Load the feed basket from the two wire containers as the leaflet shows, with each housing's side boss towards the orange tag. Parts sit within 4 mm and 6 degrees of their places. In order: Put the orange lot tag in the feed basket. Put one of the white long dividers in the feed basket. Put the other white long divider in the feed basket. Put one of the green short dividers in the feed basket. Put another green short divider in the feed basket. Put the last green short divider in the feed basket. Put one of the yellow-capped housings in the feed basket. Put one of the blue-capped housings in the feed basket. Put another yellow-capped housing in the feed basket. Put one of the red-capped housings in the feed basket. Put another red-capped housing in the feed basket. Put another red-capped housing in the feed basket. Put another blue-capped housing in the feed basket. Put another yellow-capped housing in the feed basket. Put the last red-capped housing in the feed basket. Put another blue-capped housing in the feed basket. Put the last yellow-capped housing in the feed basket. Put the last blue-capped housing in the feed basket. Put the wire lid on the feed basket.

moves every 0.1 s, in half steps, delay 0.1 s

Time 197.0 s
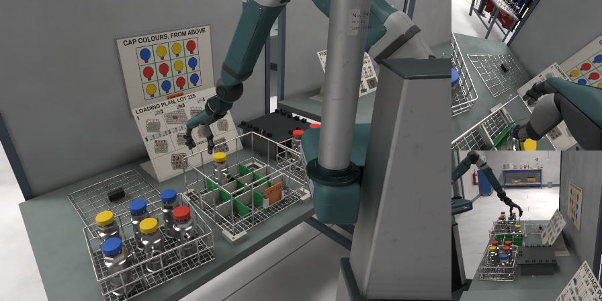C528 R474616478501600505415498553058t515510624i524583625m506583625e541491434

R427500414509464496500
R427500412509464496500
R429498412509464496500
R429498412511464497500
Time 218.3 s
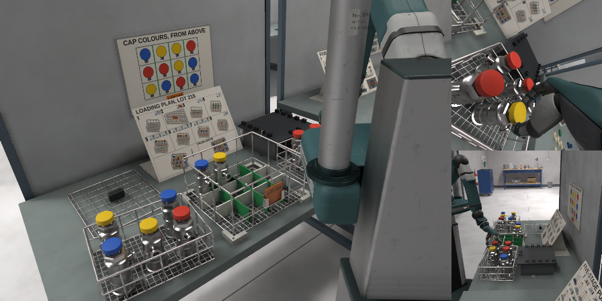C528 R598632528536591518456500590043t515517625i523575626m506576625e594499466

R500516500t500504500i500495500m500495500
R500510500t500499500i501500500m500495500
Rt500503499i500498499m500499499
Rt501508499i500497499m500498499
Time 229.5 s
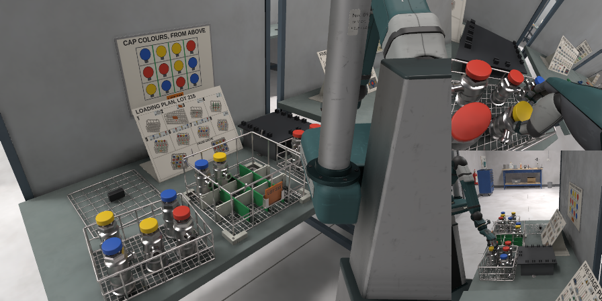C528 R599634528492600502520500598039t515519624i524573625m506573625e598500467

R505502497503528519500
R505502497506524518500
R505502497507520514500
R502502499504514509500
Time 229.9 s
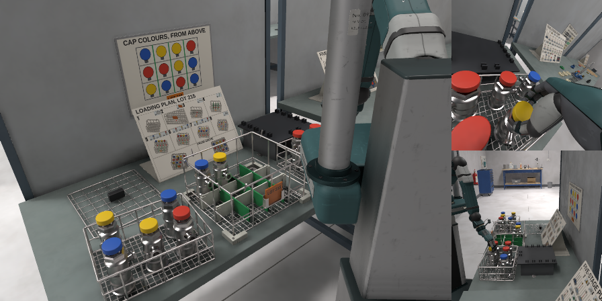C528 R599635528480598509538500592039t514519624i524573625m506574625e599501467

R502502500500508506500
hold
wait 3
R500500500
hold
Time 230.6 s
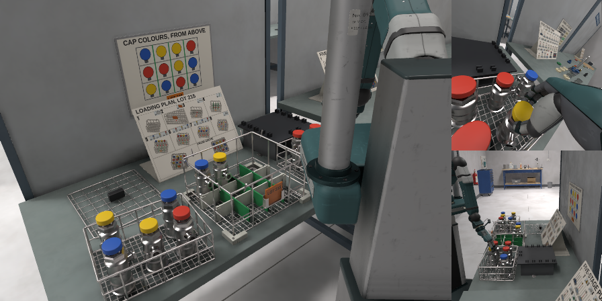C528 R599635528478597510542500591039t515519625i524573625m506574625e599501467

Rt503508499
hold
hold
R500500500499496496500
R498500500498490493500
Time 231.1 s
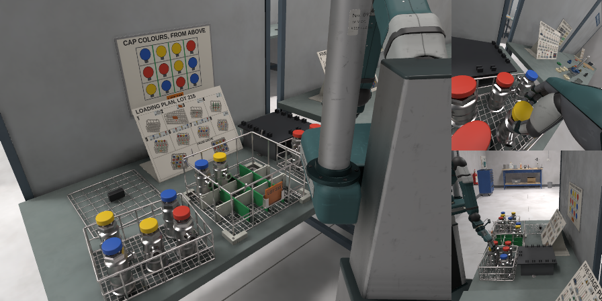C528 R599635528479597509540500592039t516519625i524573625m506573625e599501467

R498500501497484489500t500509498
R497500503495480486500
R498500501497484489500
R498500501498492493500
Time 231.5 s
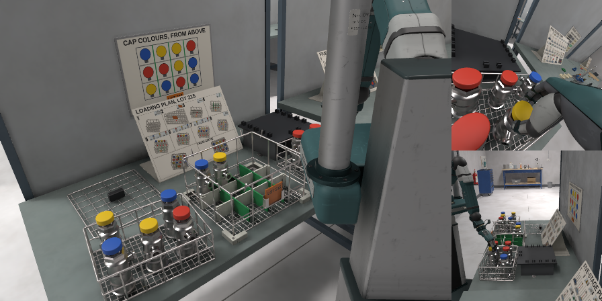C528 R599635528486599504529500596039t517519624i524573625m506573625e599500467

R498500501499496498500
Rt498508499
hold
hold
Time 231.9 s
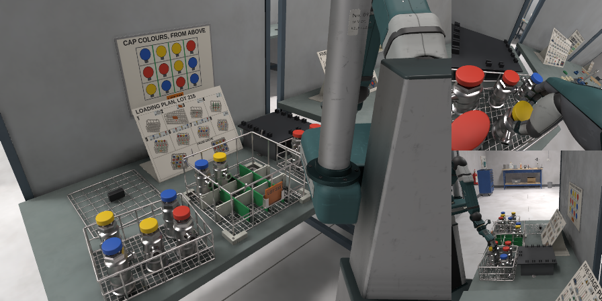C528 R599635528487599504527500596039t516519624i524573625m506573625e598500467

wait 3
Rt500515497i500494499m500494498
Rt500522495i500490498m500490497
Rt501523495i499490498m500489497
Rt501523495i499489498
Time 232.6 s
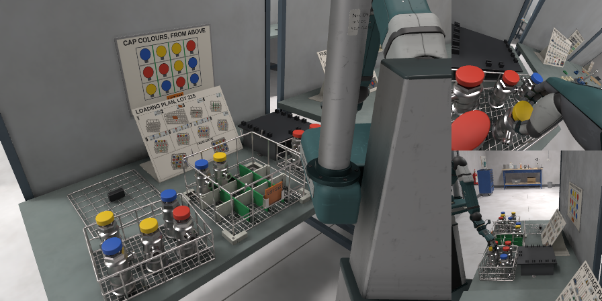C528 R599635528487599504527500596038t515520624i524573625m506573625e598500467

R500496500m499488497
R500492500
R500482500
R500466500
R500446500
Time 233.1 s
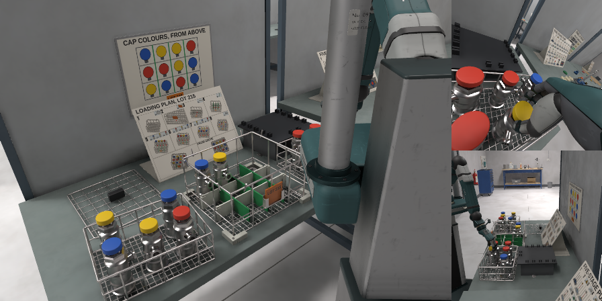C528 R599632528487599503527500596037t515520624i525572625m505573626e598497465

R500430500
R500418500
R500412500
R500410500
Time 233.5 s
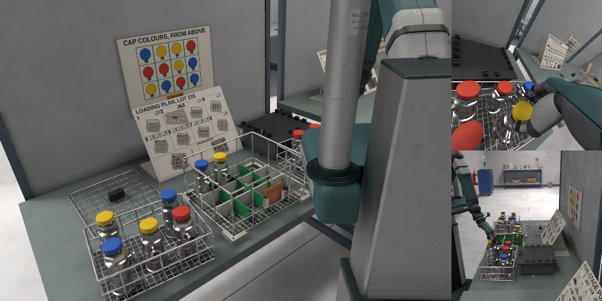C528 R599619528487599504527500596037t515520624i525572625m505573626e597489458

R498408500
R494408499
R486414497500498500500
R467434494500492500500
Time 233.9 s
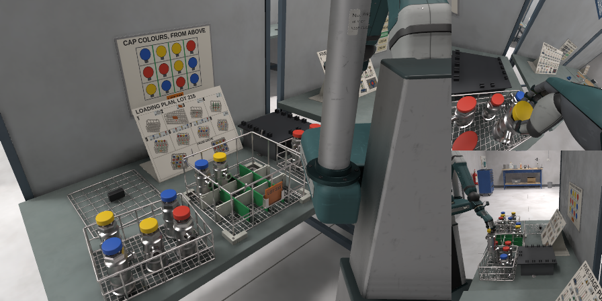C528 R598597528487599504527500596037t515520624i525572625m505573626e595476440

R445454490498488500500
R423474487498482500500
R407488483500478500500
R400496481500476500500
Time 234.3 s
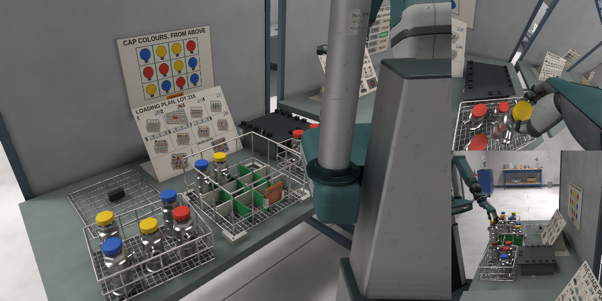C528 R585589525488599502516500599037t515520624i525572625m505573626e590473434

R396498480500476500500
R396498480500476500500
R394498480500476500500
R394498480500476500500
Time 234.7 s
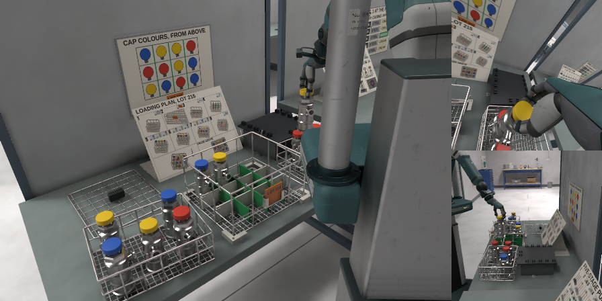C528 R564589521488599500498500600037t515520624i525572625m505573626e584472433

R394498480500476500500
R392498477500476500500
R392498477500476500500
R394498478500478500500
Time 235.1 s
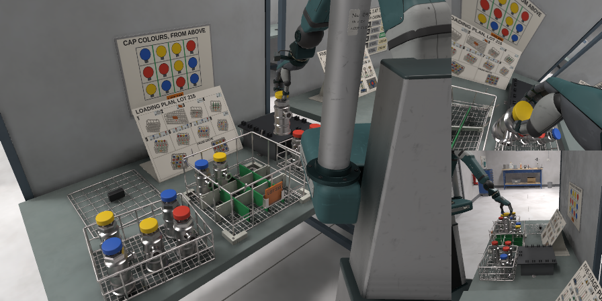C528 R542589517489599498480500598037t515520624i525572625m505573626e577473433

R394498480500478500500
R396498480500478500500
R400498479500480500500
R414498481500484500500
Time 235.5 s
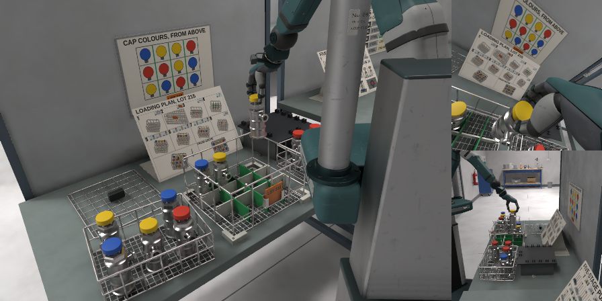C528 R520589513490599496464501593037t515520624i525572625m505573626e570476435

R434498486501488502500
R459498490501492502500
R479496495500496500500
hold
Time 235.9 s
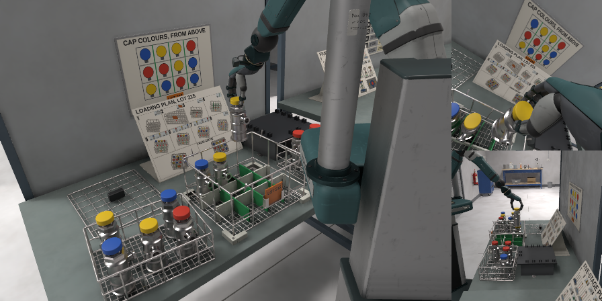C528 R508589511490599495456500590037t515520624i525572625m505573626e566477435

hold
hold
hold
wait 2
Rt501522495i498489498m501488496
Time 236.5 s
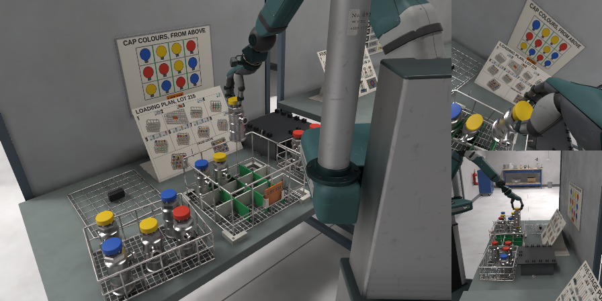C528 R508589510491599495456500590037t515520624i525572625m505573626e566477435

hold
hold
R500504498500502502500
R500514498499504504500
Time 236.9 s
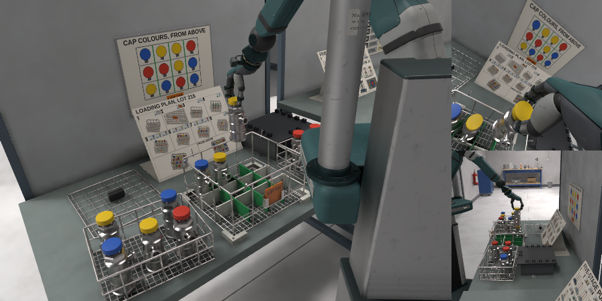C528 R507589510490599495456500590037t515520624i524572626m506573626e565478435

R499534498499504504500
R499554498499504504500
R500568500499504504500
R500574500
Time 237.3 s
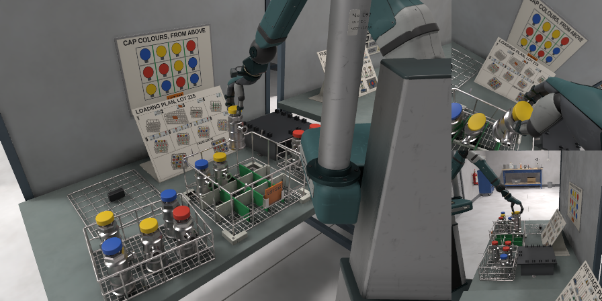C528 R507601510487599494459500591037t515520624i524572626m506573626e562482441

R500578500
R502578499
R502576499
R502572500
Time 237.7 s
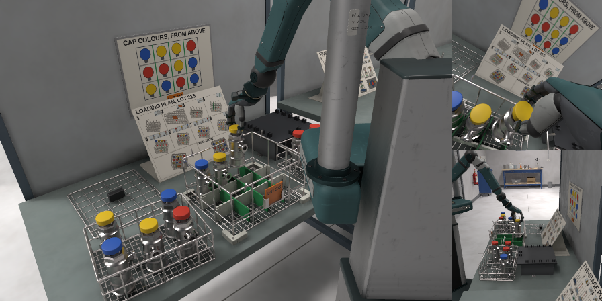C528 R507618510487599494460500591037t515520624i524572626m506573626e556492450

R500564500
R500552500
R502540499
R502528500
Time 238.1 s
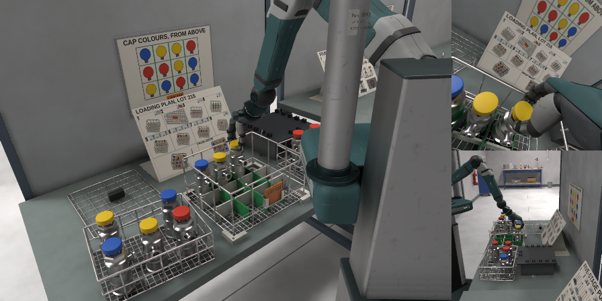C528 R507631510487599494460500591037t515520624i524572626m506573626e552501455

R502518500
R500512498
R500506498
Rt503523494
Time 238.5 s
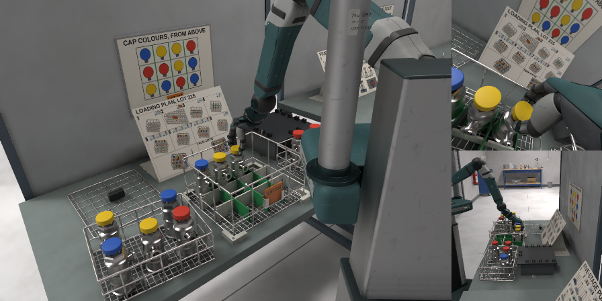C528 R507634510487599495460499591037t515520624i524572626m506573626e551503457

hold
hold
hold
R500498500
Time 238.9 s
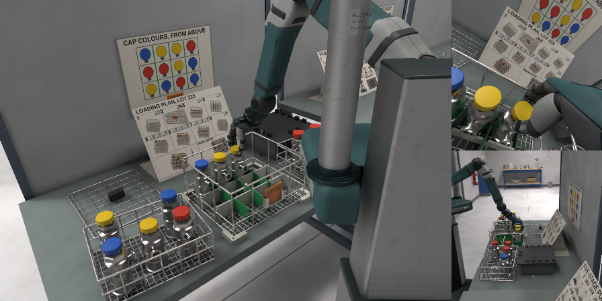C528 R507634510487599495460499591038t516519625i524572626m506573626e551503457

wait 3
R500500500t501514498i499493499m500493498
R500502500t500502500i500499500m500499500
Rt500498500i500502500m500502500
Rt500497500i500504500m500504500
Rt500495500i500508500m500507500
Rt500495500i499506500m500508500
Rt500498500m500508500
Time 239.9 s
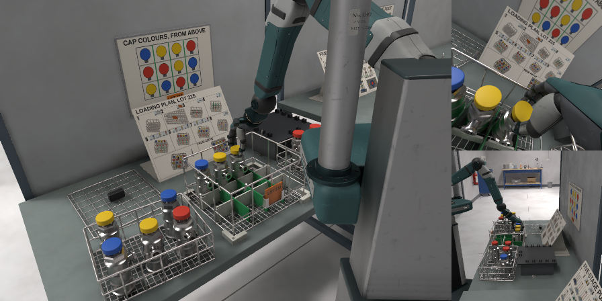C528 R507635510487599495460499591046t515515625i525578626m507575626e551503457

Ri499500500m500508500
hold
Rm500508500
R497498503m500509500
R497494505
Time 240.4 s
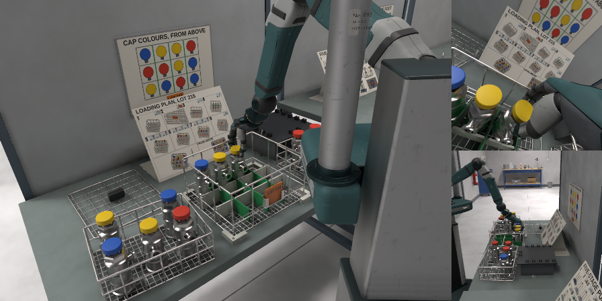C528 R508635509487599495460499591049t515514625i523579626m507577625e551503457

R497486505m499509500
R495474505
R495472503m500508500
R496480501
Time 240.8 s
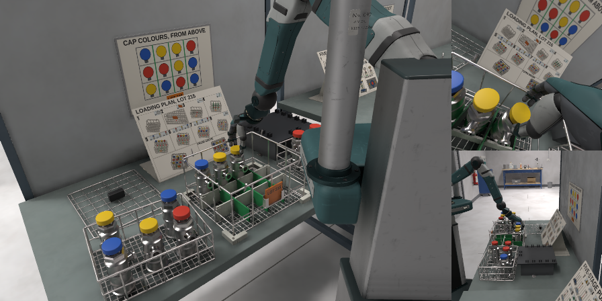C528 R507630510487599495460499592052t515514625i523579626m506583625e552500455

R498488501m501503500
Rm500496501
Rm500494501
Rm500494500
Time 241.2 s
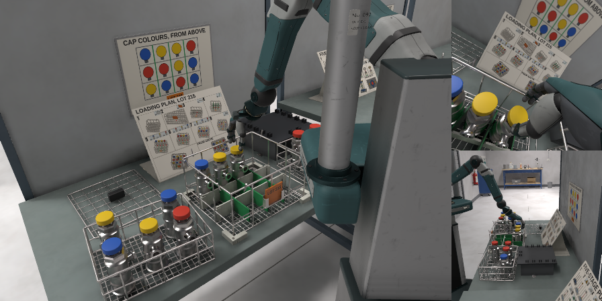C528 R507629510487599495460500591052t515514625i523579626m506583626e552499455

hold
hold
R500490498t500496500i500504500m500504500
R500480498
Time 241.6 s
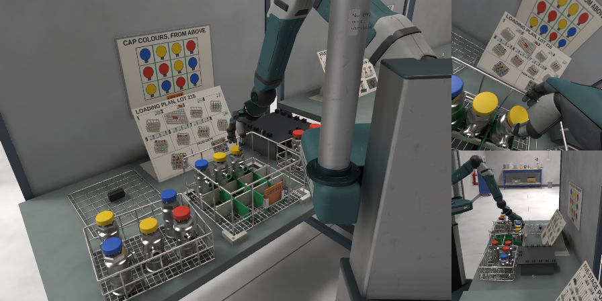C528 R507629510487599495460500591050t515514625i523579626m506579625e552499455

R504464501
R511452505502500499500
R532454514505498495500
R552466523508496492500
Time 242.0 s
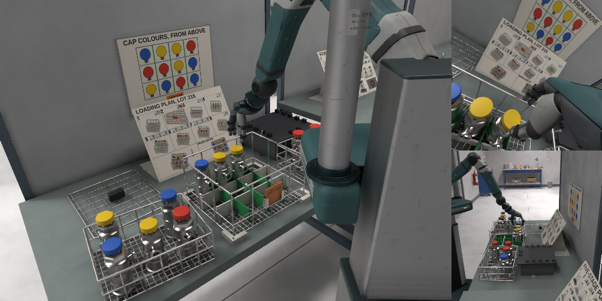C528 R510619511488599497459498591058t515510625i524583626m506583625e557492451

R572480532511494488500
R586492542512494484500
R594498546513494483500
R596500546513494483500
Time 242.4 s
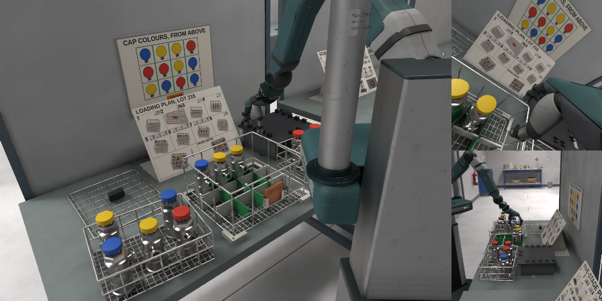C528 R525617519497600504455495589058t515510625i524583626m506583625e563490452

R598500547513496483500
R598500547513496481500
R598500547511494480500
R598498547512494478500
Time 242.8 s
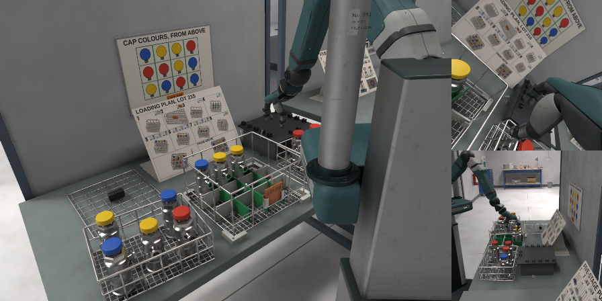C528 R549617530513598514450494587058t515510625i524583626m506583625e573490456

R598498545510494478500
R598500545509494480500
R598502547510494478500
R594504544507494479500
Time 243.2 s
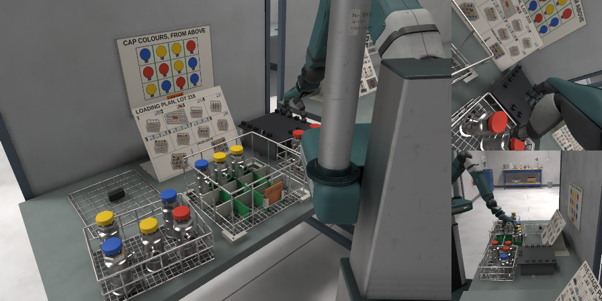C528 R570617540528593522446496584058t515510625i524583626m506583625e581492460

R581514539507496481500
R567530529506496485500
R545544519502498490500
R522548510501498494500
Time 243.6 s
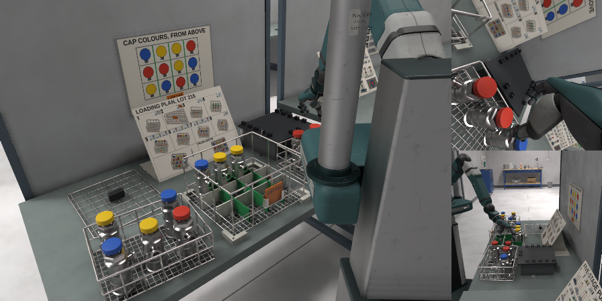C528 R583621546537589526443499582058t515510625i524583626m506584625e586496464

R510534502
R502518500
R500506500
hold
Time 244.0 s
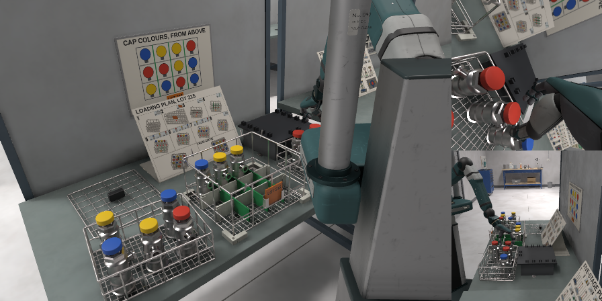C528 R585627547538589527443500582058t515510625i524583626m506584625e587502469

hold
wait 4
R500504500t500505500i500496500m500495500
R502510500
R502518500t500505500i500496500m500495500
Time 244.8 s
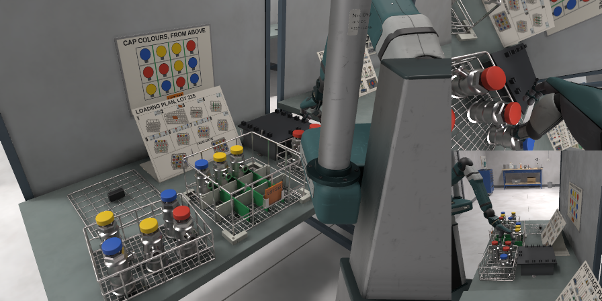C528 R585628547538589527443500582054t515512625i523581626m506581625e587502469

R502522499t500504500i500495500m500495500
R502524499t500504500i500495500m500495500
R502522500t500504500i500494500m500495500
R500516500t500504500i500494500m500495500
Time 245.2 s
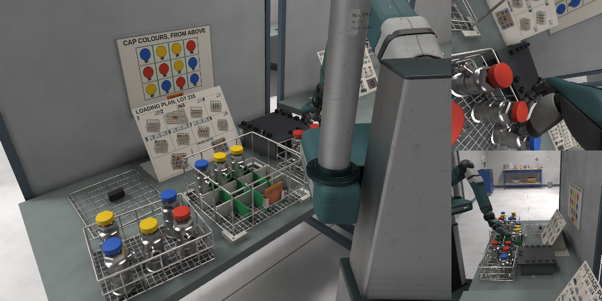C528 R586633547538588527443500582042t516518625i524575626m506575625e587507471

R500510500t500504500i500499500m500495500
Rt500503499i500498499m500499499
Rt500507499i500496499m500498499
Rt500508499i500495499m500497499
Ri499494499m500496499
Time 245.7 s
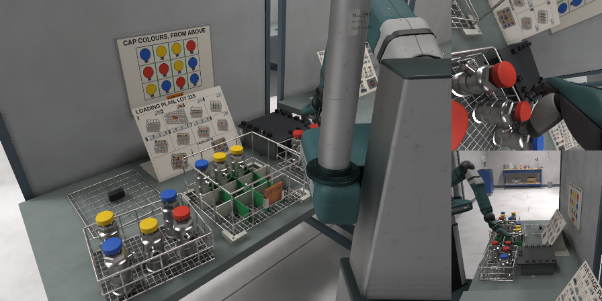C528 R586635547538588527443500582039t515519625i524574625m506573625e587508472

Rt501508499
Rm500496499
R500500500497504503500
R502500500496508507500
R501498502493514513500
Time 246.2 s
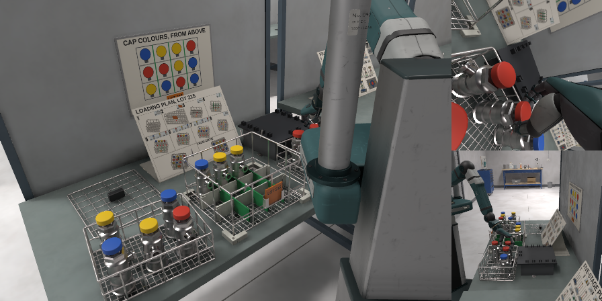C528 R586635547537589525444500583039t515519625i524573625m506573625e587507472

R503498503490520516500
R503498505489524520500
R503498505491526520500
R503498503493528521500
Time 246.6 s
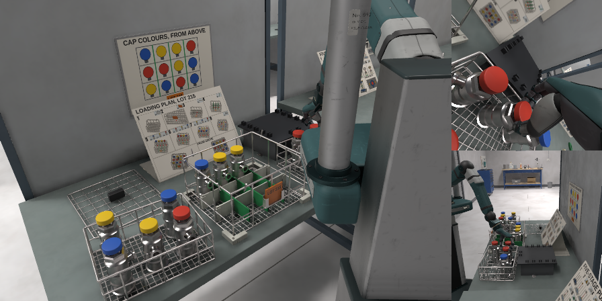C528 R586634548528595513458500591039t515519624i524573625m506573625e588507472

R503500503493528521500
R503500503493528521500
R506500501495528519500
R506500501497528520500
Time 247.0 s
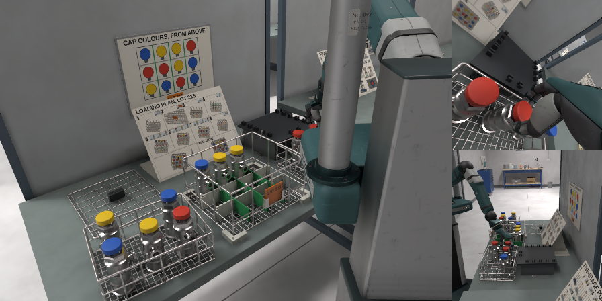C528 R586634548513599503481500598039t514519624i524573625m506573625e590507472

R504500501497528520500t503508498
R504500501499528520500
R504502499499528520500
R504502499501528521500
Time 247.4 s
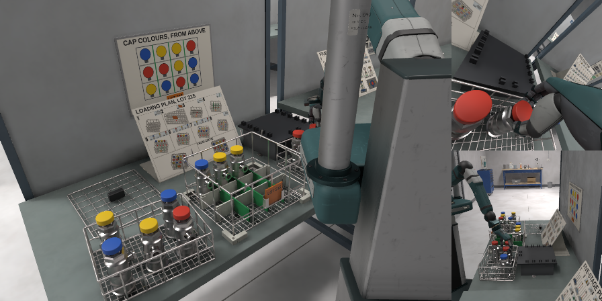C528 R586635548498600500502500600039t516519624i524573625m506573625e591507472

R507500498501530521500
R507500498503528519500
R504502499505528520500
R505502497505528520500
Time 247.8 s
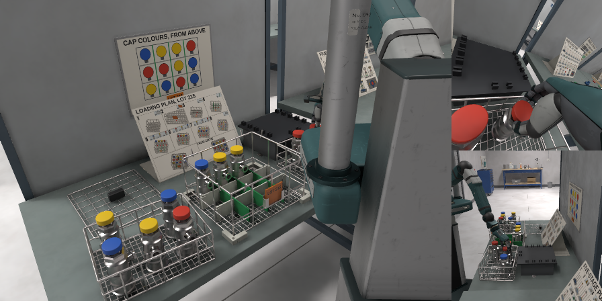C528 R587635548485599504521500598039t516519624i524573625m506573625e592507472

R505502497505528520500
R503502497507526520500
R503502495509526521500
R503502495511526521500
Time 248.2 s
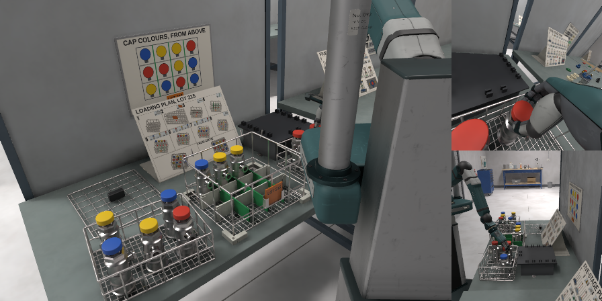C528 R587635547469594515543500590039t516519624i524573625m506573625e593508472

R503504495511524521500
R503504497512522519500t500508499
R503504497510518517500
R502502499507512512500
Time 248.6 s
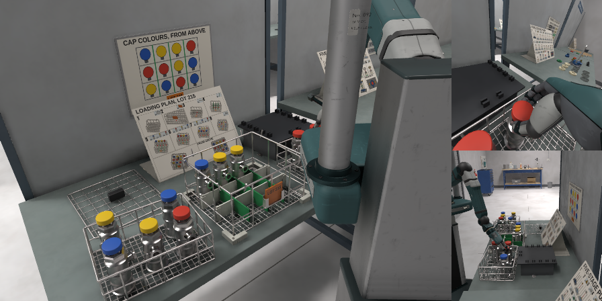C528 R587635547459587529557500582039t516519624i524573625m506573625e593510473

R502502499504506507500
hold
hold
R502500500500500500500
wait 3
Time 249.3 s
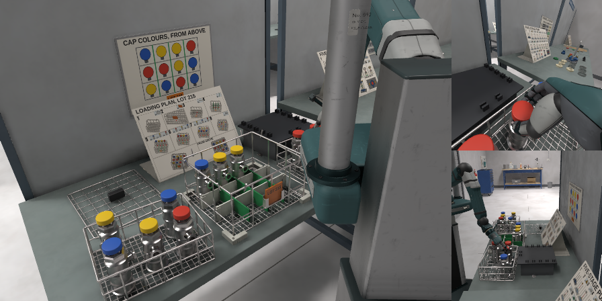C528 R587635547458585531560500580039t516519624i524573625m506572625e594510473

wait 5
R504500501t500504500i500498500m500498500
Rt499500500i500499500m500499500
Rt500498500i500502500m500502500
Rt500496500i500504500m500505500
Rt500492500i500510500m500511500
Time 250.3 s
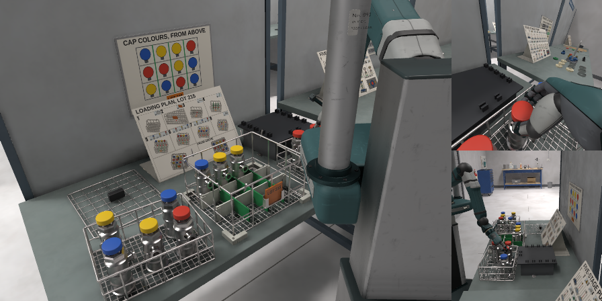C528 R587635547458585531560500580042t516516624i524574625m506573625e594510473

Rt500492500
Rt499496500
hold
hold
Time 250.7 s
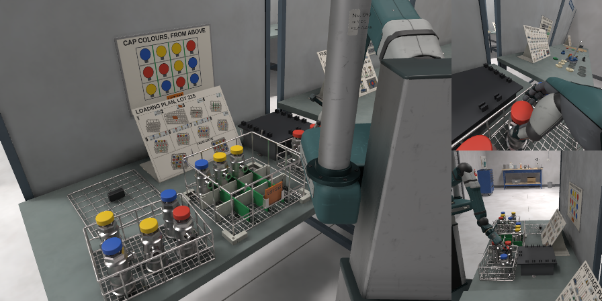C528 R588635547458585531560500580058t516509624i524583626m506583625e594510473

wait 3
R500500498500498498500
R501500496497496495500
R501498496494490490500
R500496500490484483500
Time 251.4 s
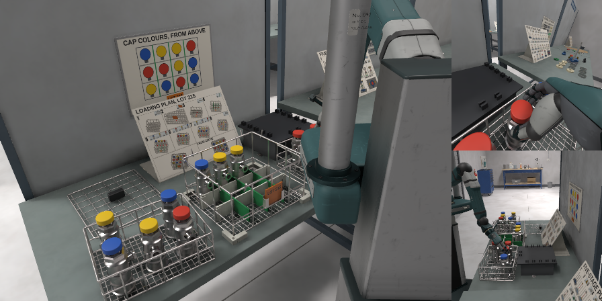C528 R588635546460587528557499582058t515510624i524584626m506583625e594509473

R499496504488478481500
R497498505487476478500
R495498505489474479500
R495498503491474479500
